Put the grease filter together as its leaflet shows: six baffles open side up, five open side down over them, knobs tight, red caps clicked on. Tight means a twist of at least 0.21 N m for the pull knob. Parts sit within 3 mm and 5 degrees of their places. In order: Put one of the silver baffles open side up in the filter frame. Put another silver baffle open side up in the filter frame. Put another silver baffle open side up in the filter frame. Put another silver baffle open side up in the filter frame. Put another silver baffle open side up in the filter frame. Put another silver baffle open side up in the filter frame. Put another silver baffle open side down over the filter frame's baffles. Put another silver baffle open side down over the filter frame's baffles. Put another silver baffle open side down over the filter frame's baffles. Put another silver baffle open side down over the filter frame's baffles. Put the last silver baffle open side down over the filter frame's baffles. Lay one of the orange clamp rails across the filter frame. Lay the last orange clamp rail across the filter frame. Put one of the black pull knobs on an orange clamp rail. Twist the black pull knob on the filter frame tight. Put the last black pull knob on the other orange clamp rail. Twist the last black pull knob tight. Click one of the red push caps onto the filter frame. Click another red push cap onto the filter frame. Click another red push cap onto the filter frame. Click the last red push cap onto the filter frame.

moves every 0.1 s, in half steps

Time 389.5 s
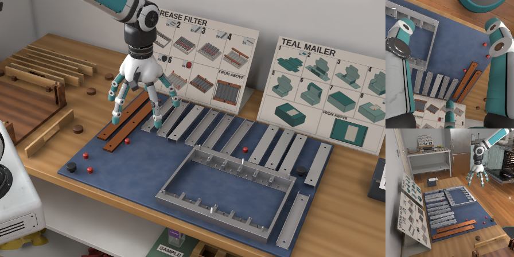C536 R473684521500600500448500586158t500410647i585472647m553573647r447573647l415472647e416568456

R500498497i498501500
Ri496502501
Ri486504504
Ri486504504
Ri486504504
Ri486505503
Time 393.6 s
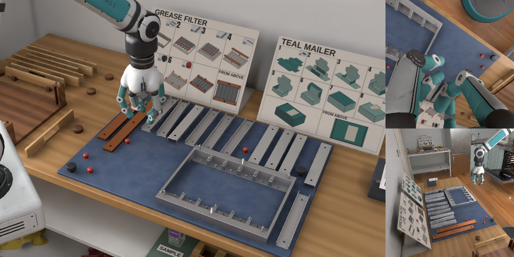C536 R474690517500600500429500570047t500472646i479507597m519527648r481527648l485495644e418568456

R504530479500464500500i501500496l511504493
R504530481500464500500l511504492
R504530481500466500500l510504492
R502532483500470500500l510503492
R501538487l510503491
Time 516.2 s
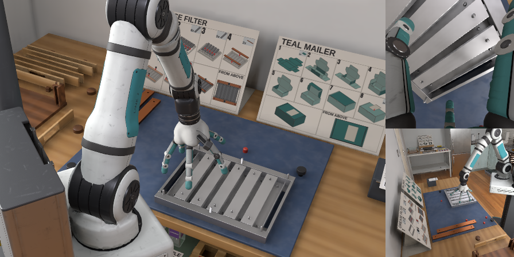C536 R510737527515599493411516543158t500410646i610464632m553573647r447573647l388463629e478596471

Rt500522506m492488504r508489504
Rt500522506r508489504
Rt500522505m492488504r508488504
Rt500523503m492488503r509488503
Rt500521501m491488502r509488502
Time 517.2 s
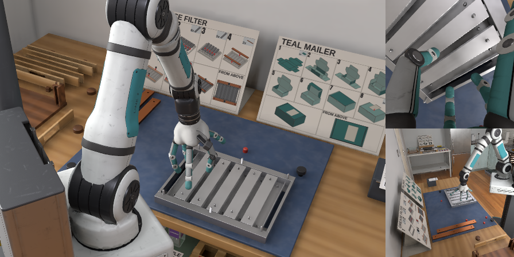C536 R510737527515599493411516543075t500460651i612464630m528539653r472539652l388463629e478596471

Rt500509496m494492499r506492499
Rt500508496m496494498r504494498
R492498509501500501500t500495492i501500499m498497490r502497490
R475498529t500496490m497496487r503496487
R459498552502498504500t500499488m496495485r503495485
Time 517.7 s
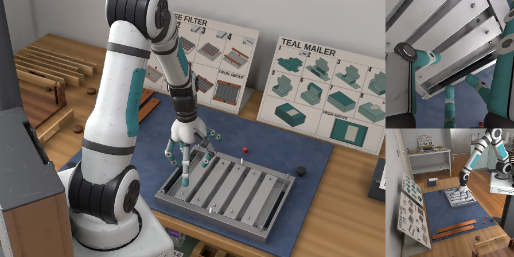C536 R507737531514599493411515543058t500463641i611464631m522530642r478530642l388463629e477597472

R444500571502498504500t500506490m496495489r504495489
R438500581503500506500t500505498m500501500r500500501l500500501
R435500584503500506500t500497503m501501500r500501500
R435500584503498506500t500499500m499499498r501499498
R435500584504498507500t500500497r502498495
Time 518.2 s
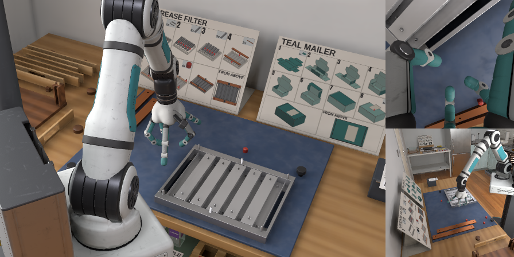C536 R490737554509599495410511542050t500466636i611464631m519527635r481527635l387463629e472603483

R433500583504498507500t500503495r501498496
R435500584t500502499r500499499
R435500584504500504500t500499500m500500499
R435500584504500507500t500501500m500499499r500499500
R435498584504498507500t500502499i501500499m498497498r502497498l501500501
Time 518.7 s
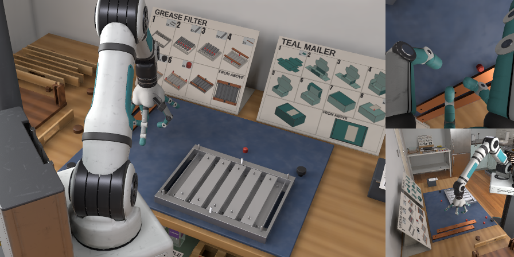C536 R472738577505600497409505542047t500468633i611464631m518525632r481525633l388463630e466613495

R435498584504498507500t500501499i503499497m500499500r501500500l500500499
R436502580m500501500
R442508574504498504500m501501501r499501501l499500499
R455520557504498504500l496499496
R477530530l496499496
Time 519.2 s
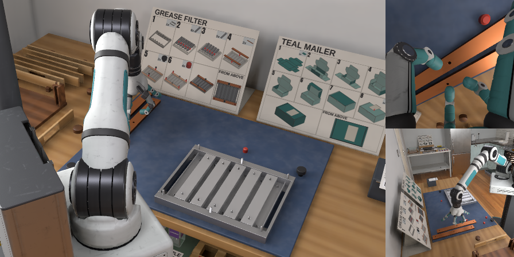C536 R458741596501600499409501541046t500469633i611464631m518525633r482525633l389464631e461626507

R490528510
R496514502l497499497
R499500499501500501500
hold
hold
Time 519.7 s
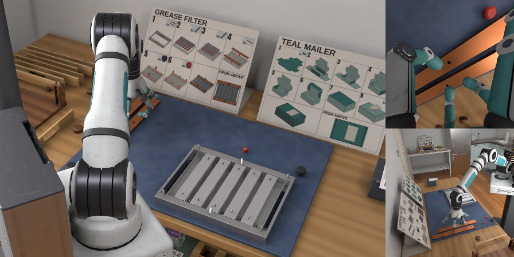C536 R457744597500600500409500541046t500469633i612464630m518525633r482524633l389464631e460630509

Rt500504504m498498501r502498501
R500498497
Rt500505503m498497501
Rt500507500m498497501r502497501
R500498497t500508499
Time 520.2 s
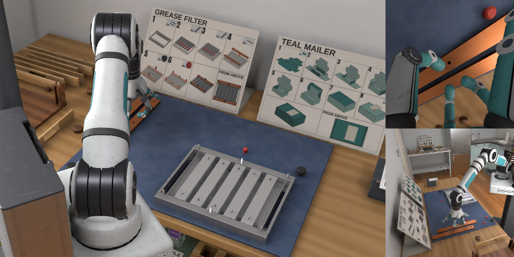C536 R457744597500600500409500541036t500476636i612464630m516522634r484522634l388464630e460630509

Rt500507499m498497501r502497501
Rr502497501
Rm498497501
Rm498497501r502497501
Rt500500501r502497501
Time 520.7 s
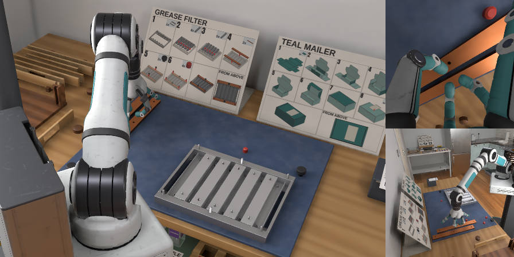C536 R457744597500600500409500541027t500481635i612464630m513518636r486518636l388464630e460630509

Rm498497501
Rm499498501r501499501
R500498500m499499501r500500501
R506502517497500492500m500501502r500500502
R511508535492502482500m501501502r500501502
R511514543491502478500m501501502
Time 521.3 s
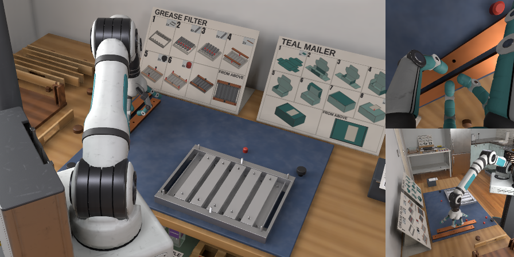C536 R459745601506600497409507541025t500481636i612464630m512517638r487517638l388464630e459635512

R511516538491500480500t500500501m501501502r499501502
R508516521495500487500m501502502r499501502
R504518507m501502502r499501502
R500518500t500499500m501502502r499502502
R499518499r499502502
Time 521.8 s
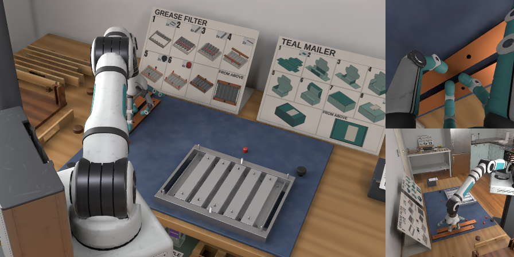C536 R461750607516598493410517541029t500481637i612464630m514519641r486519641l388464630e457649517

R490510502t500499501m501502502r499502502
R483508503t500499502
R478508506t500498504m500507503r497506503
R478508506t500497504m500509503r498507503
Rt500497504r499508503
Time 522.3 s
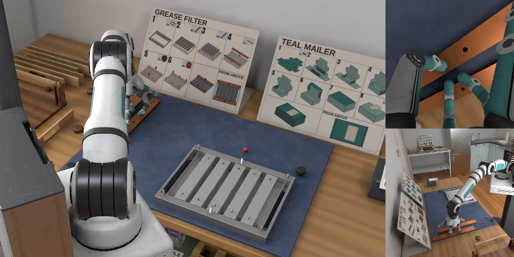C536 R457751609515599493410517541028t500478641i612464630m513517640r486517641l388464630e456652518

R494506497m500509503r500509503
R501500493t500498502m501508503r500509503
R503492491
R503492494t500496503m503500502r498501502
Rm505497501r497497501
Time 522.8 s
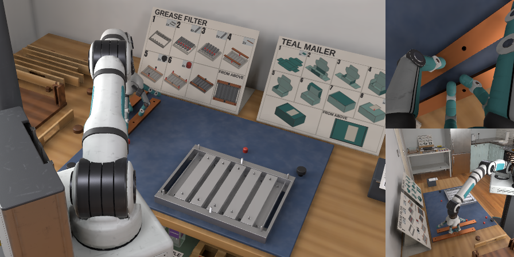C536 R457750608515599493410517541038t500474645i612464630m514524643r486524643l388464630e456651517

Rt500497502m504497501r497495501
Rm502500501r498499501
Rm500502502r499502502
Rr499504502
R500494489t500488496i501499499m506511498r493512498l499500499
